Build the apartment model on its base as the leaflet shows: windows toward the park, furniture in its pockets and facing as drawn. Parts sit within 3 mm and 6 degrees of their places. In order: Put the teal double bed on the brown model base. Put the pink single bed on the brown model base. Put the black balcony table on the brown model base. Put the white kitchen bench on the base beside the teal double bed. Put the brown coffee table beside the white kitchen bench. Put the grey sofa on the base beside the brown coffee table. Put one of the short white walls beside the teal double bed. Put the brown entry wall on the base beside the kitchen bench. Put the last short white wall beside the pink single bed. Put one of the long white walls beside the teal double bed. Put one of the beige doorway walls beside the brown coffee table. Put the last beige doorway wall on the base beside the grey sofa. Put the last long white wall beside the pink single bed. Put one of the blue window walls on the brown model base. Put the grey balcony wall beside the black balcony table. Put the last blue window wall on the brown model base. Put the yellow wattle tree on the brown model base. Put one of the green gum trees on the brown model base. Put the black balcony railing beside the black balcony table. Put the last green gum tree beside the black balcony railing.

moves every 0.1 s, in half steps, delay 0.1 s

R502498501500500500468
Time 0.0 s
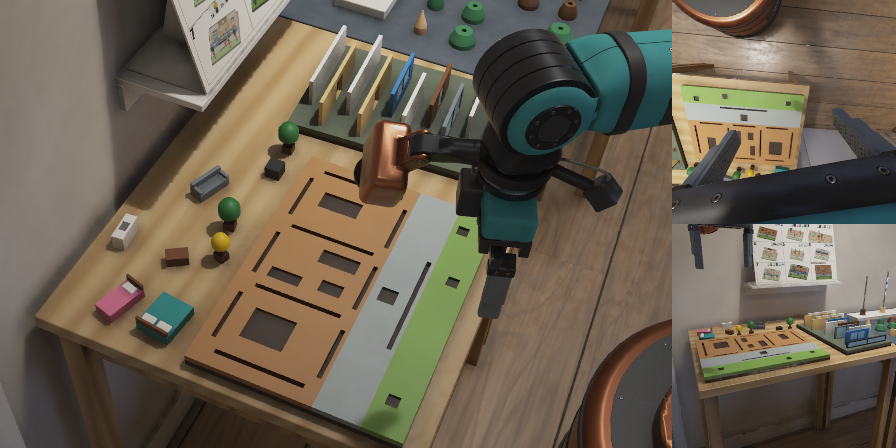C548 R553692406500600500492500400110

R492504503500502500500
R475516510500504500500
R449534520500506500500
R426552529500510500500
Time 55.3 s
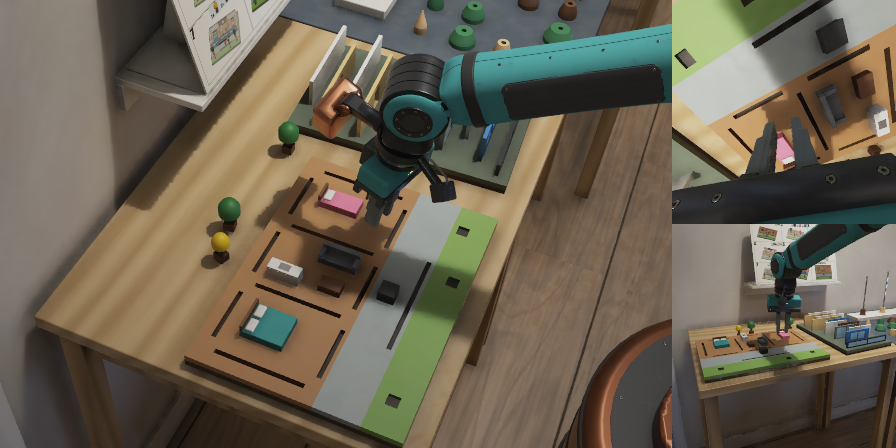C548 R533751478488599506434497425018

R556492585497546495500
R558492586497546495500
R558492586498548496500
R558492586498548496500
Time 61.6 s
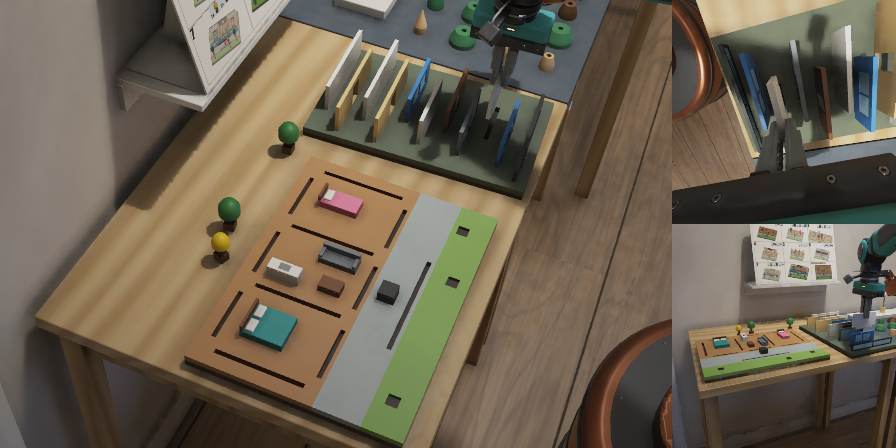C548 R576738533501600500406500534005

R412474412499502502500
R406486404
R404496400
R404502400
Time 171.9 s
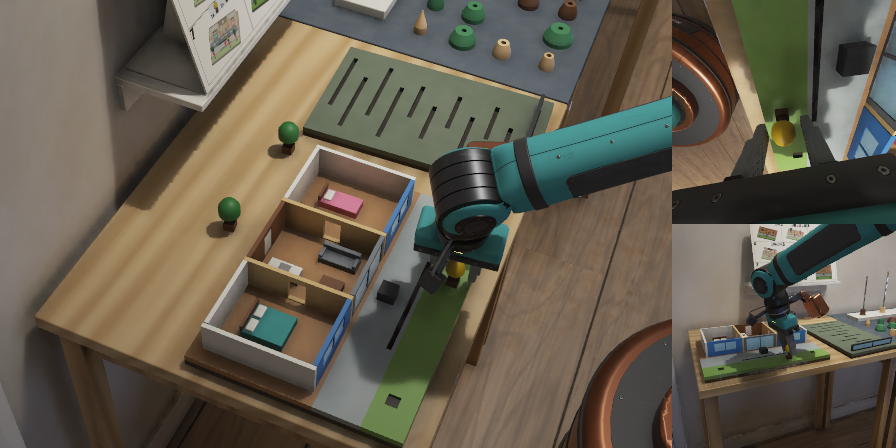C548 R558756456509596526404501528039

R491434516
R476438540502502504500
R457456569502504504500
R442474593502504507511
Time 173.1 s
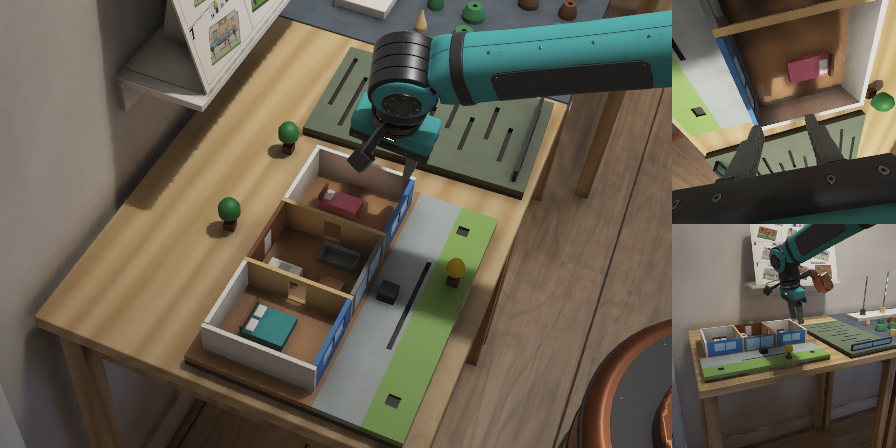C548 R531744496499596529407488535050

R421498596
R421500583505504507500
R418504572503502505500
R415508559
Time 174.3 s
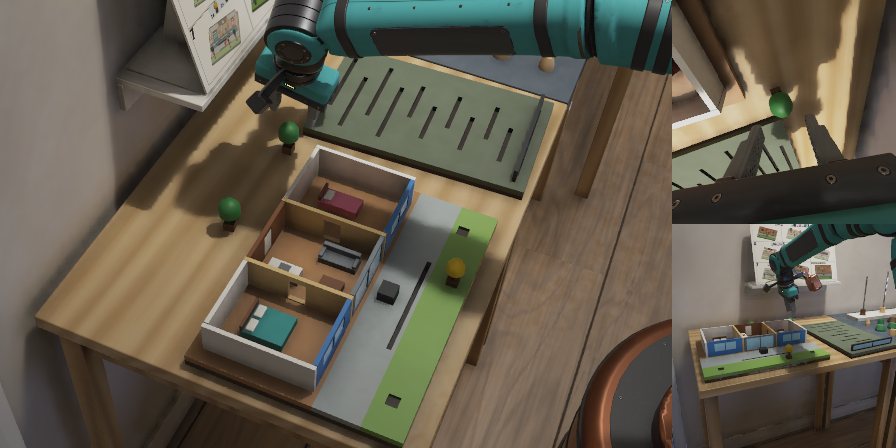C548 R500748522495595532409483538050

hold
hold
R501496496
R502496494
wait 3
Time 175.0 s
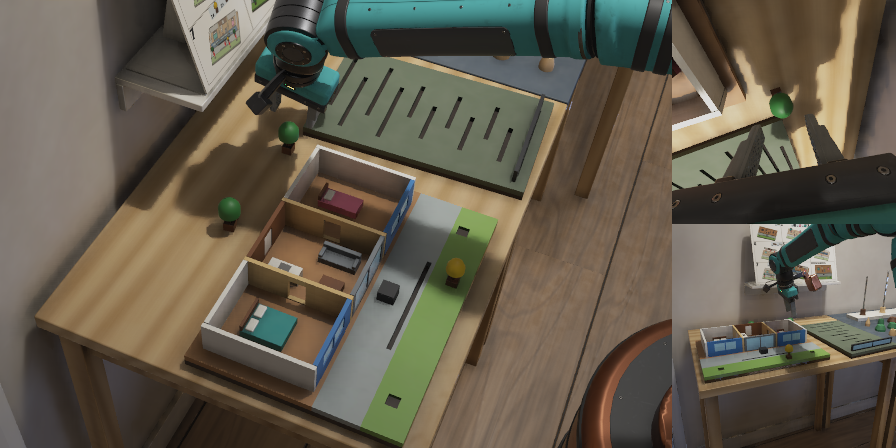C548 R500748521495595532409483538050

R498514499
R497532500
R493548502
R493552502
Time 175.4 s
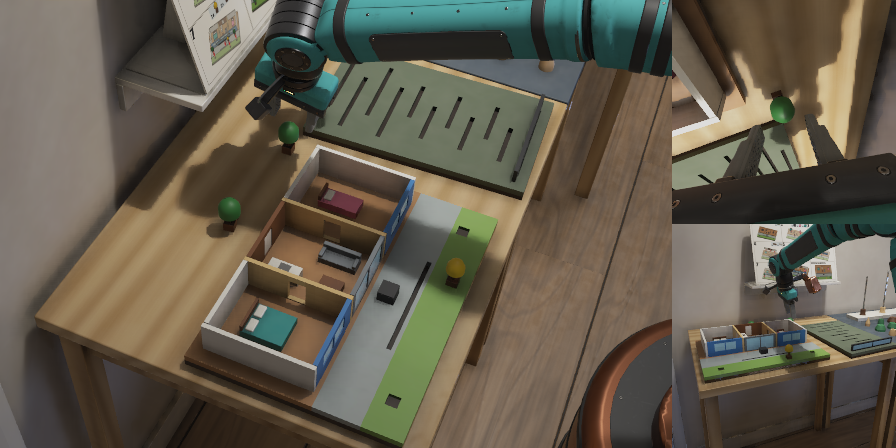C548 R499753522495595532409483538050

R493546502
R496538502
R497522500
hold
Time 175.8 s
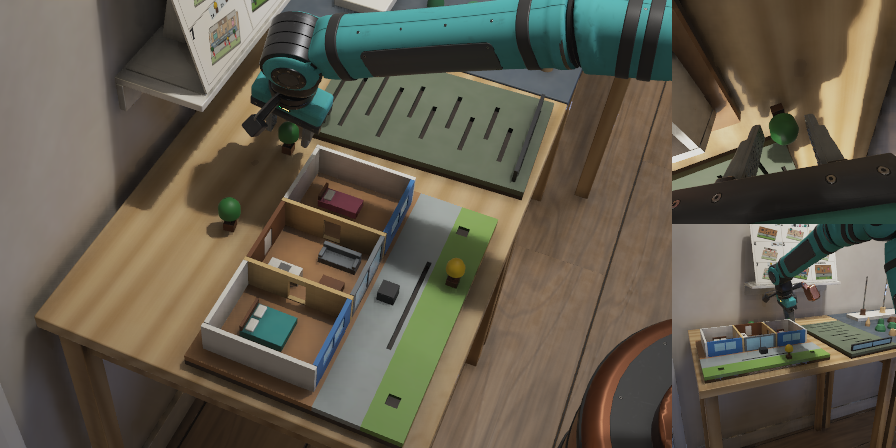C548 R498760522496595532409483538050

hold
R503496497502500501460
R503496497502500501460
R501496498500500500460
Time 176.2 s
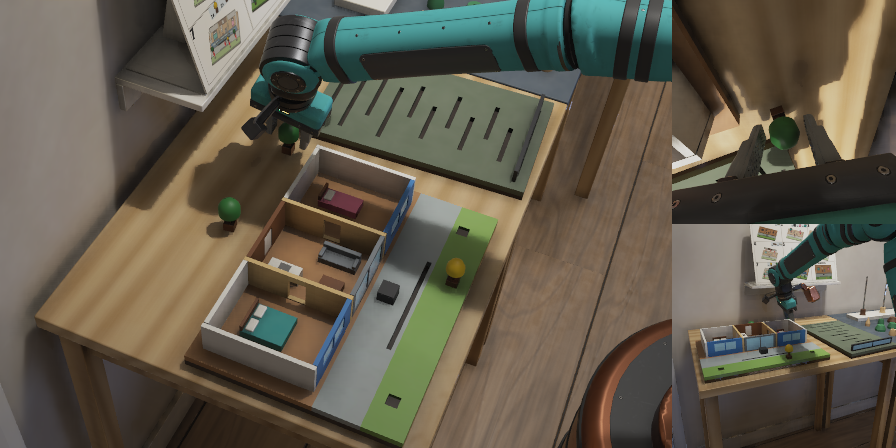C548 R498761522495595532409483538033

R501498498500500500490
R501496498500500500490
R505486497500500500490
R511472493
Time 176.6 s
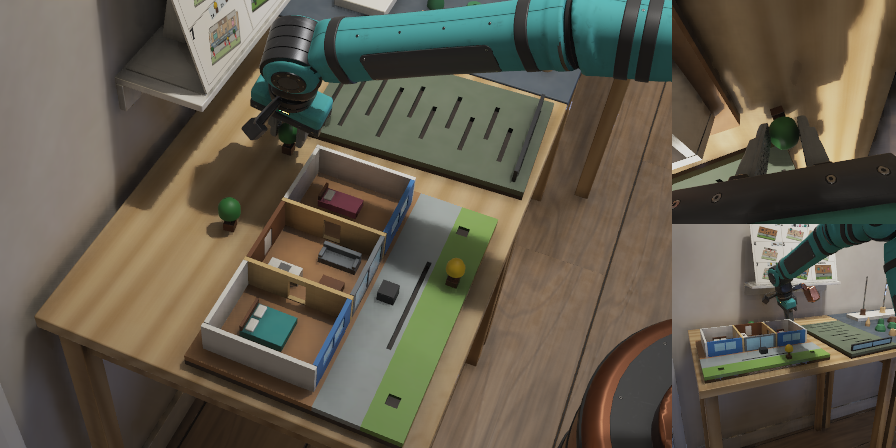C548 R498760522495595532409483538032

R522462490
R533458486
R534464485
R529470488
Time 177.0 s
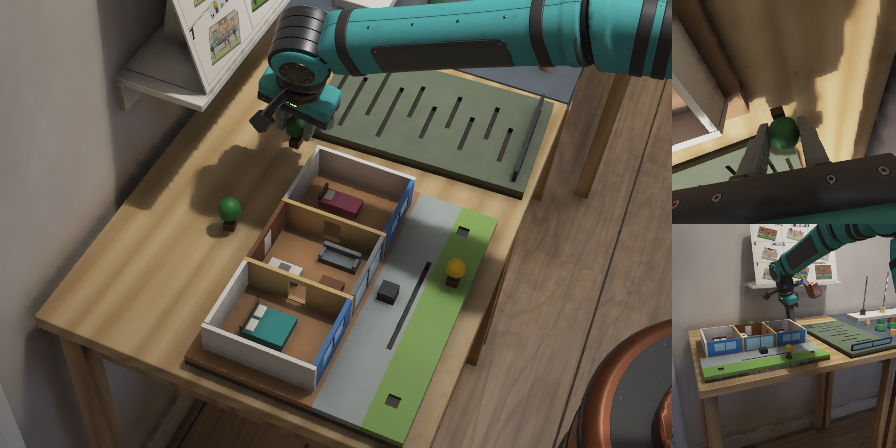C548 R503754520495595532409483538032

R518482491
hold
hold
hold
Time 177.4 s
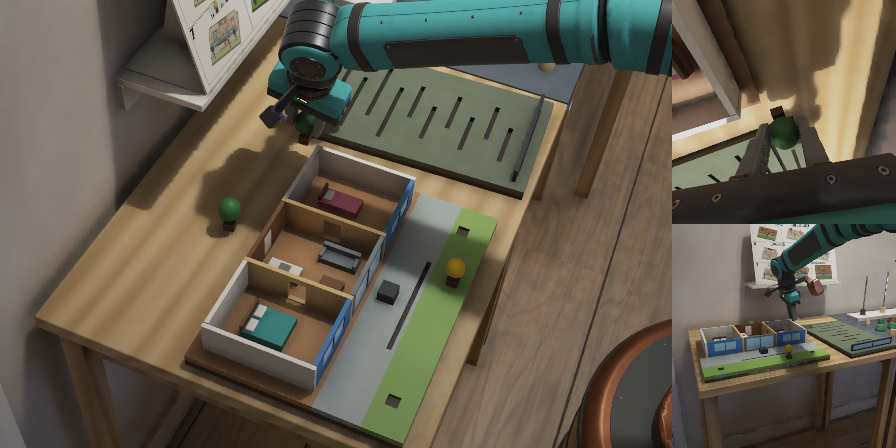C548 R505752519495595532409483538032

R518482491
R534466485
R559448471
R576442460
R591446449
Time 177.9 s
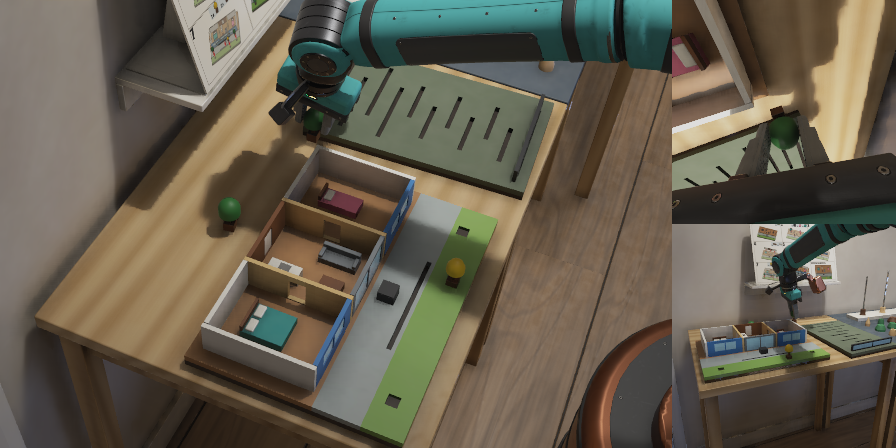C548 R511747517495595532409483538032

R599456440500502500500
R604470431
R607480423
R610488418
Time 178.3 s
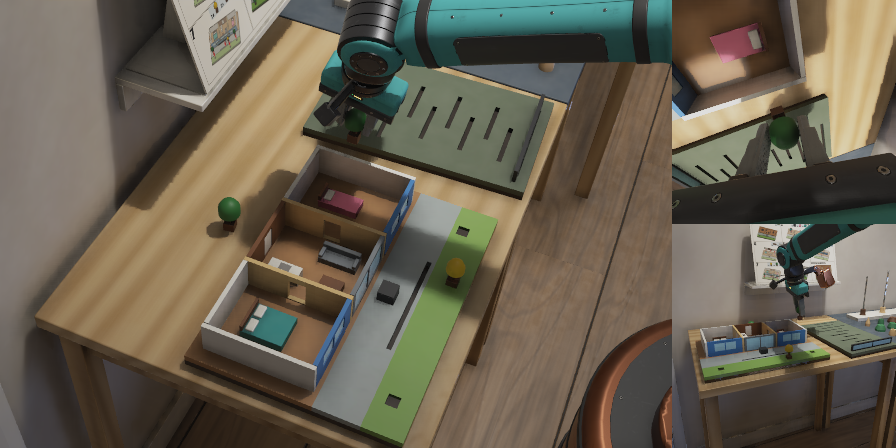C548 R529740505495595532409482538032

R610494415498502499500
R610500415
R608504413497502500500
R604510418
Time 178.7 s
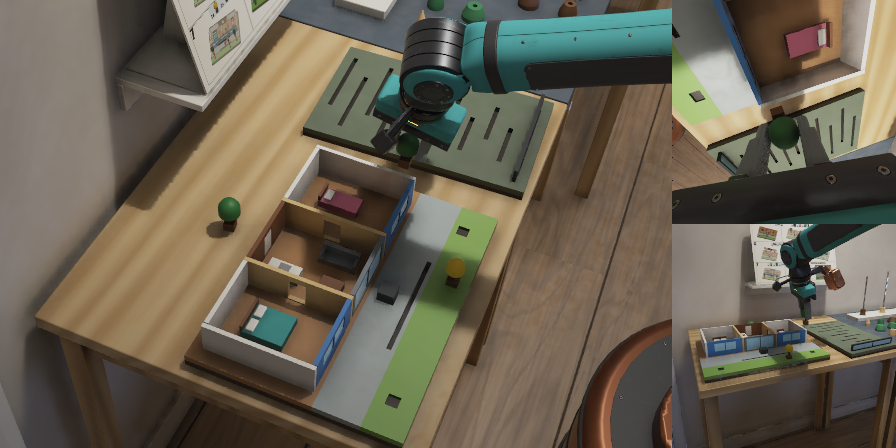C548 R545740493495595532410482539032

R597518423
R575536440498502499500
R552554458
R527560478
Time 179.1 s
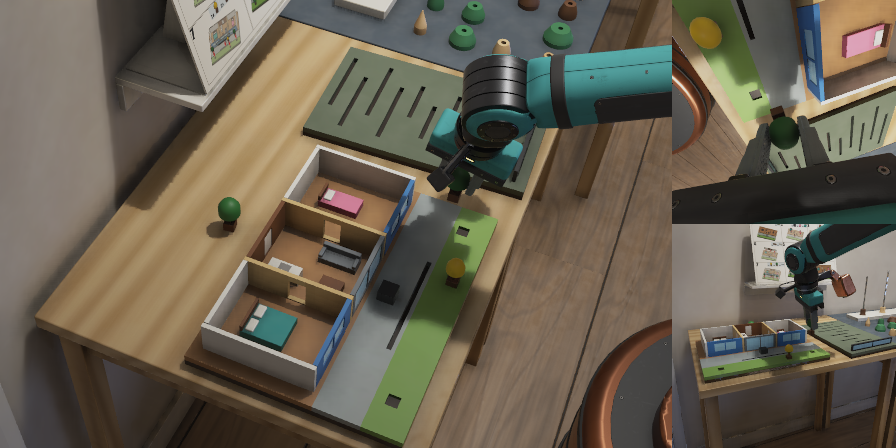C548 R561744481495595532410482540032

R513552490
R505530497
R503514500
hold
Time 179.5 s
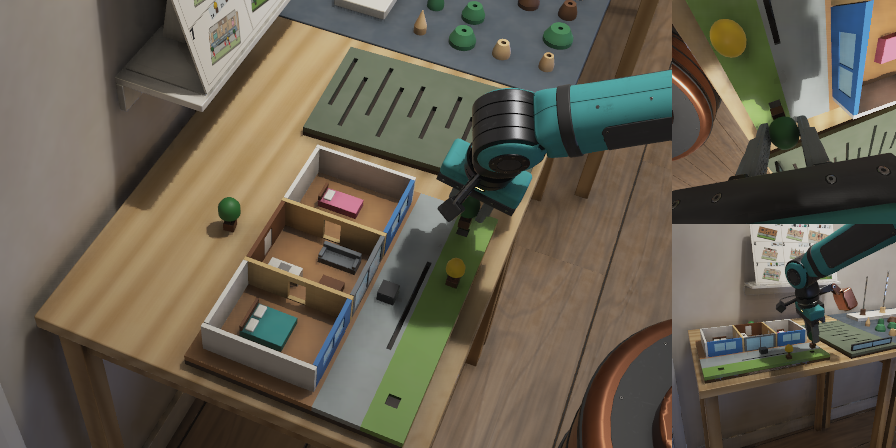C548 R563752479496595531410483540032

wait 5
R502498501
hold
hold
hold
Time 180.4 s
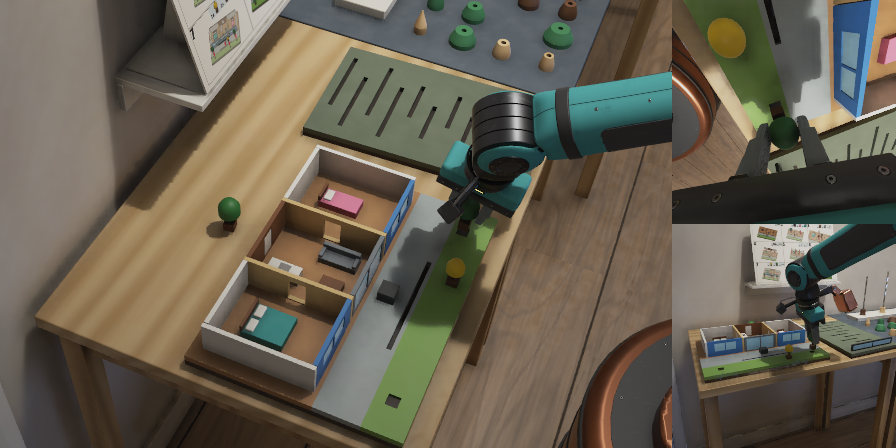C548 R563753479496595531410483540032

R503502500499498502500
R502508501
R502512501
R500514500
R501516498
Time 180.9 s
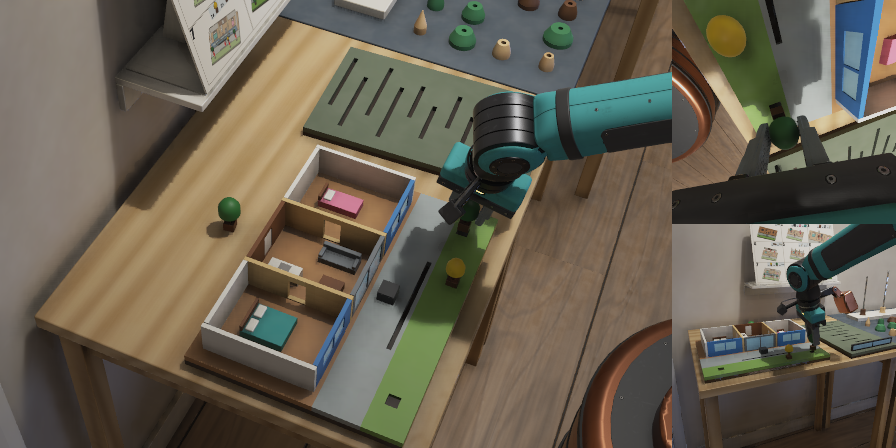C548 R563754480495595531410483540032

R501516498
hold
hold
hold
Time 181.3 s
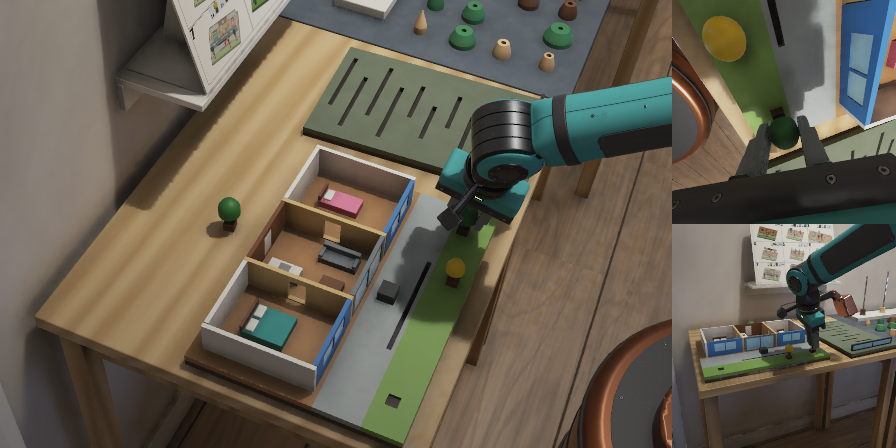C548 R563757479495595531410483540032

R503500500500500500514
R503500500500500500512
hold
hold
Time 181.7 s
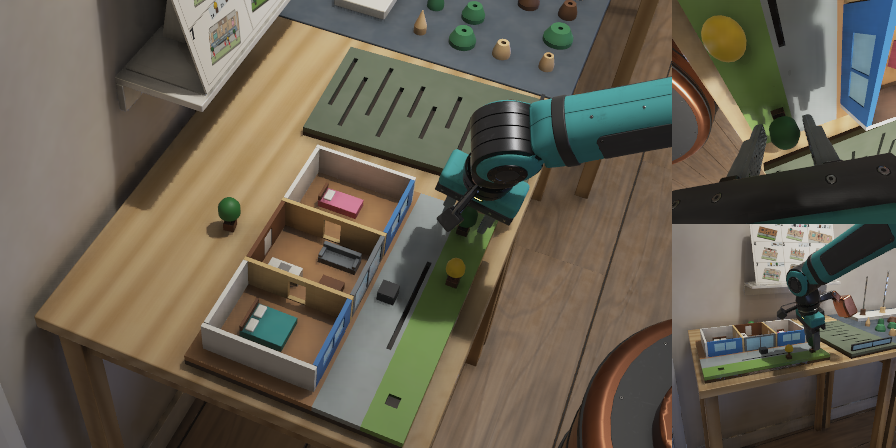C548 R563757479495595531410483540044

R503494500
R504478498
R508456499
R516440509497500500500
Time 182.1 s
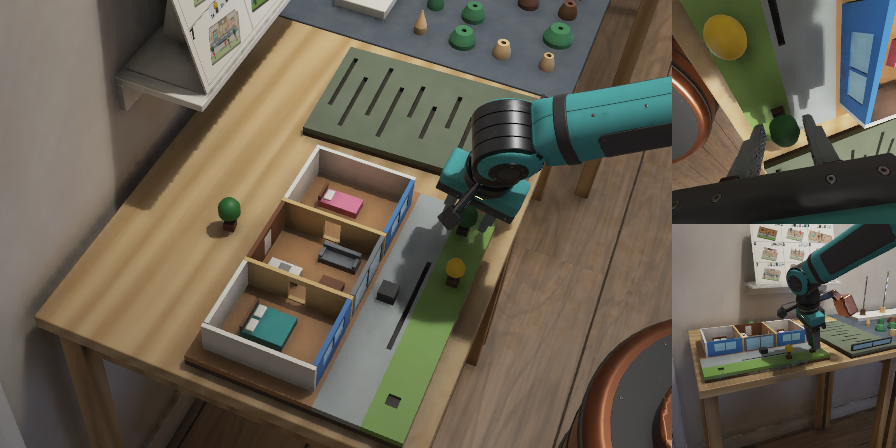C548 R564753479495595531410483540044

R526436525493498499500
R543458555486496498500
R558484583481494497474
R569506604477494496500
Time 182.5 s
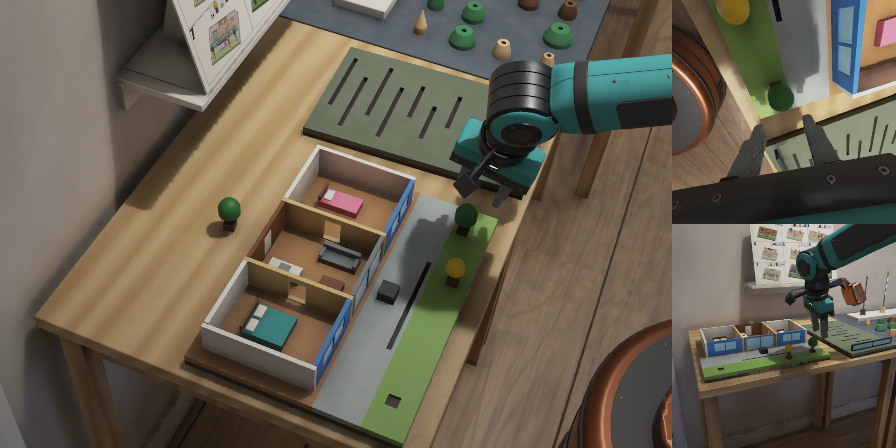C548 R569747487496597524409486539043

R574516610477494496500
R574520613477494496500
R572522609478494495500
R566522598481494494500
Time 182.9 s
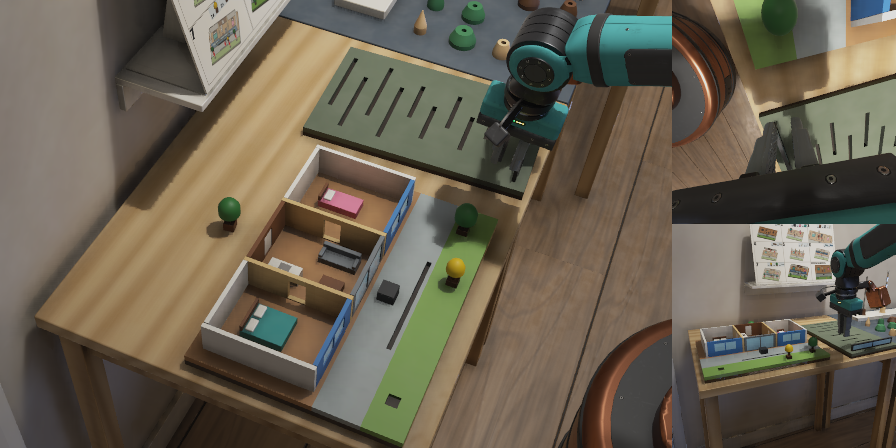C548 R583750508497600508407495537018

R556520585484496494500
R543520563488496495500
R530520544493498496500
R519514524
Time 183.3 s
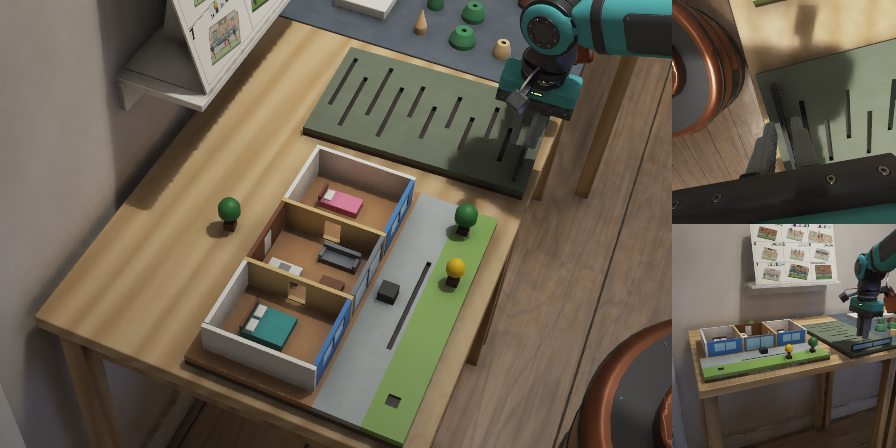C548 R589754518499600501406499535018

R508506509498500499500
hold
R501498498
hold
hold
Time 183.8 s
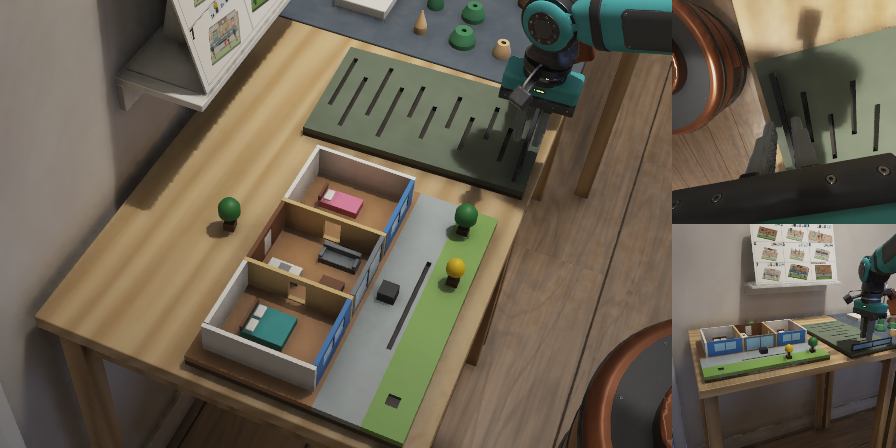C548 R590755519500600500406500535018

hold
R501516498
R501532498
R501542498
R501538498
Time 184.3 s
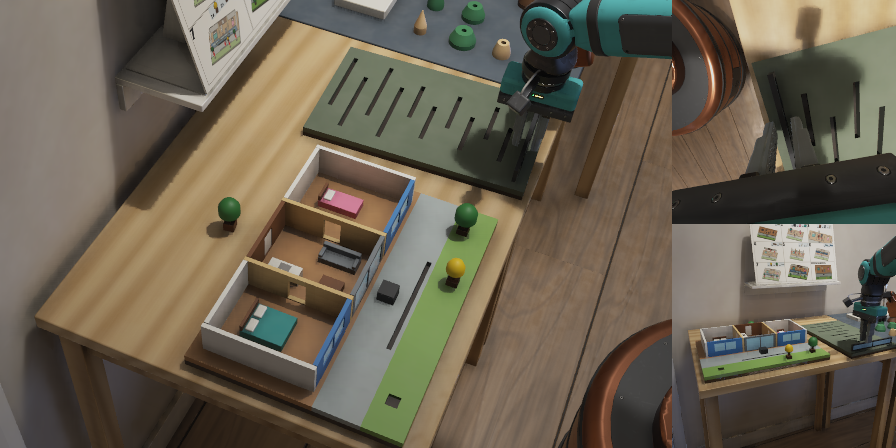C548 R590759519500600500406500535018

R501524498
hold
hold
R501498498502500501482
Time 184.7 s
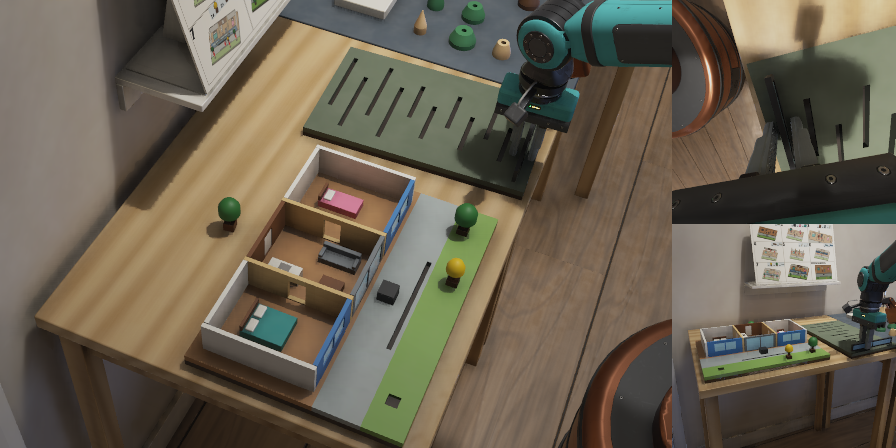C548 R590762519500600500406500535018

hold
hold
R501498498500500500500
R501496498
R501482498
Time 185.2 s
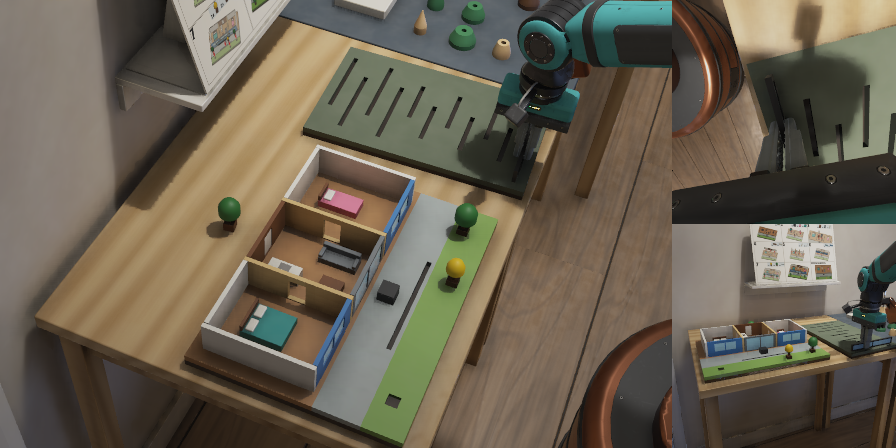C548 R590762519500600500406500535005

R501464498
R501442496
R498430493
R493436484
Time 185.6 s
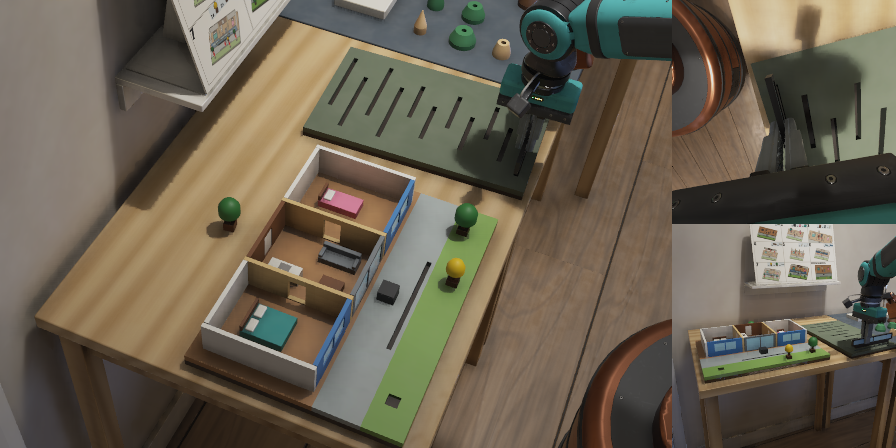C548 R590755519500600500406500535005

R488452477
R490474481
hold
hold
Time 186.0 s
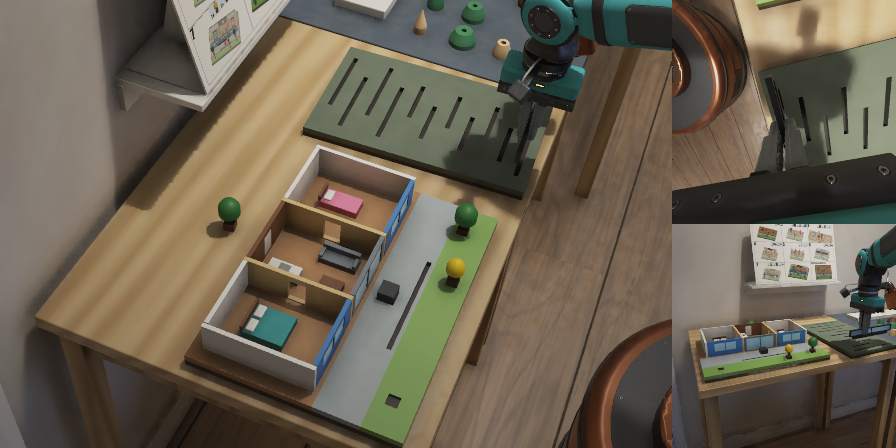C548 R588749516500600500406500535005

R501496498
hold
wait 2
R490490481
R477482459
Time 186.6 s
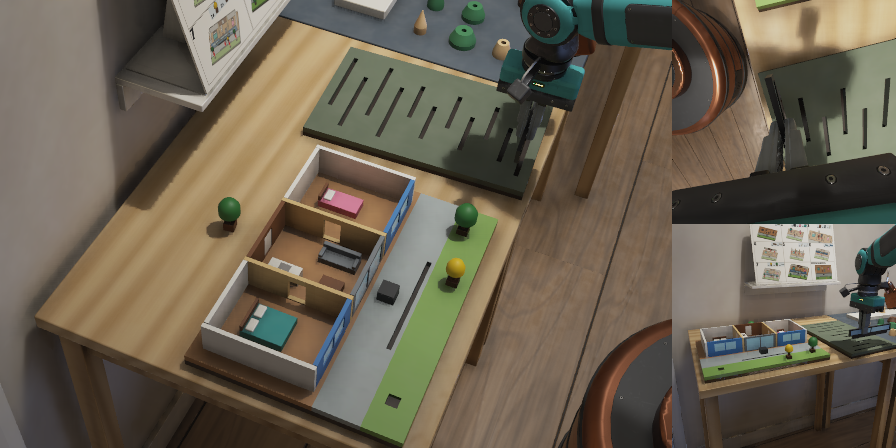C548 R587749516500600500406500535005

R459474431500502500500
R444472408
R436474393
R431478386
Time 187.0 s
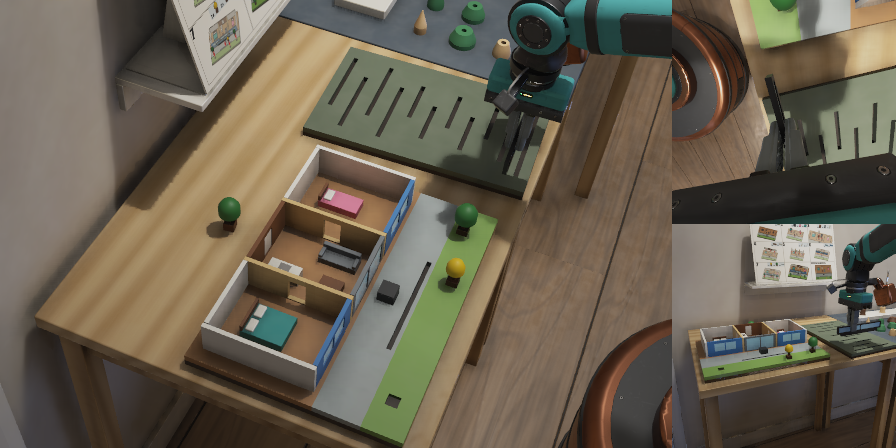C548 R579745502500600501407500536005

R431484383
R431486383499502502500
R428486384
R428486384
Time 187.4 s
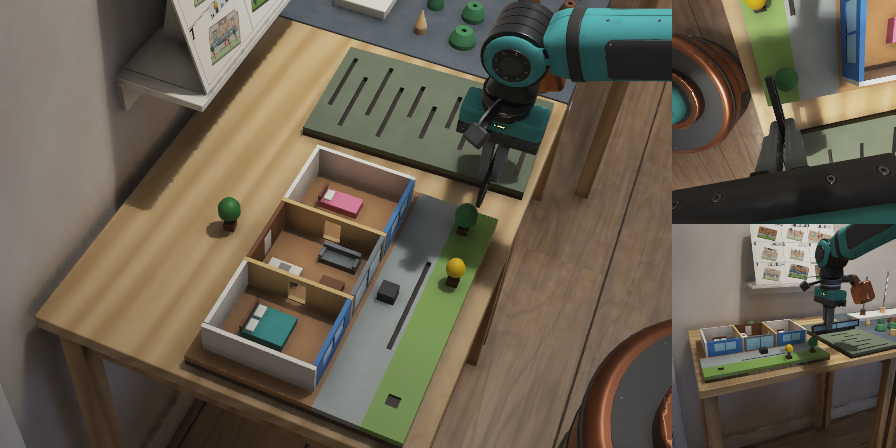C548 R566742481500600501407500537005

R428486384
R428488384497502500500
R428488384
R431490383
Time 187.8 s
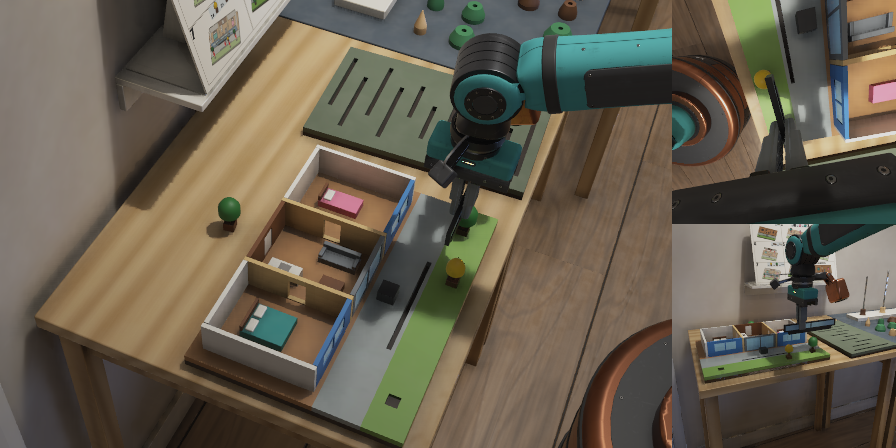C548 R555740464500600501407500538005

R430496385
R431502386
R436516396499502502500
R446534412
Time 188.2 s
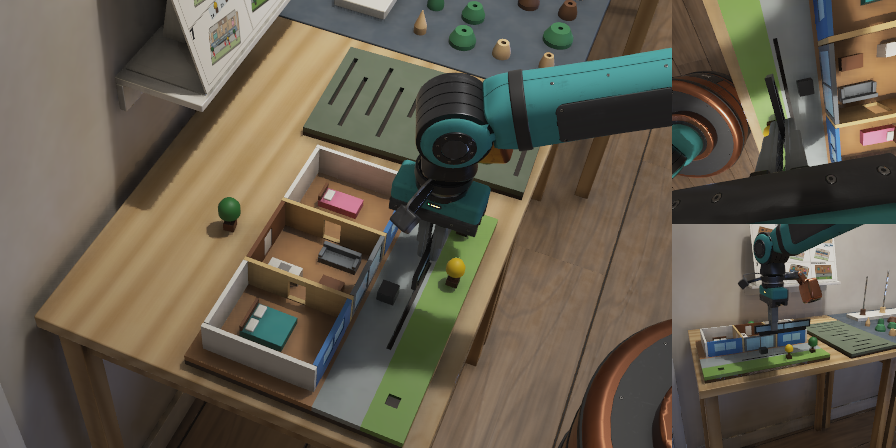C548 R542741443500600501408500538005

R466558442
R482576472
R495574490
R501558498
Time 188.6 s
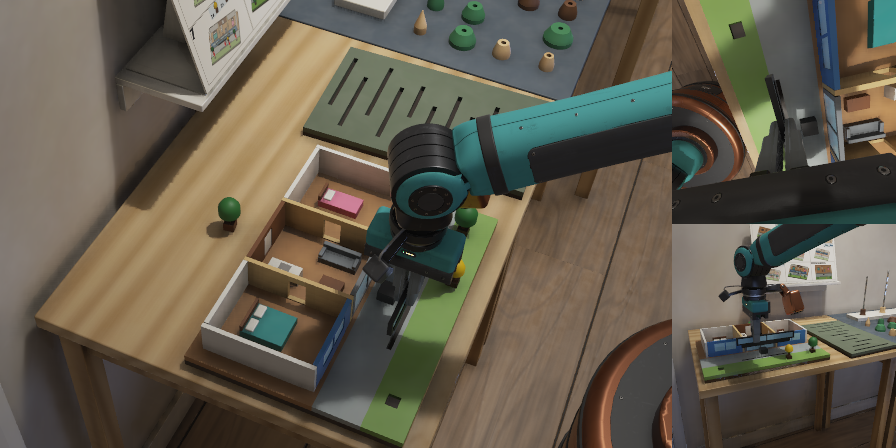C548 R539753437500600500408500539005

R503532500
hold
hold
R502500501
